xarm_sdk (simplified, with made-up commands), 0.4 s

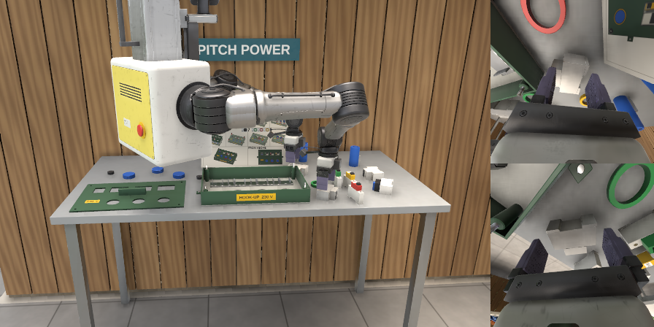R 560 -176 60, 0 0 -100, 89 46 0, 94. L 637 83 70, 0 0 -100, 89 45 0, 51. Base. Camera -517 -1106 614, 57 75 -33, 80 -60 0
right.set_servo_cartesian([560.0, -176.3, 60.3, -179.8, -0.1, 117.1])
right.set_gripper_position(850)
left.set_servo_cartesian([636.8, 83.3, 69.7, -179.8, -0.1, 117.1])
left.set_gripper_position(465)
base.move(0.0, 0.0, 0.0)

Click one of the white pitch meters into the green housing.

right.set_servo_cartesian([560.2, -176.3, 60.3, -179.8, -0.1, 117.1])
left.set_servo_cartesian([637.2, 82.5, 58.6, -179.8, 0.0, 117.0])
